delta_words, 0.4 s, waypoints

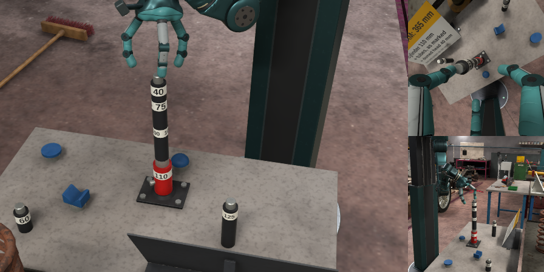R -87 593 939, -4 95 -32, -24 30 92, 91, tips 0 -51 153, 48 28 152, -48 28 152. Base. Camera 924, 1 64 77, 100 -2 0

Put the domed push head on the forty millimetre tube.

R left 1 up 42 away 1 tipaway 1 open 2t500496500i500500500m500500500 B500500500
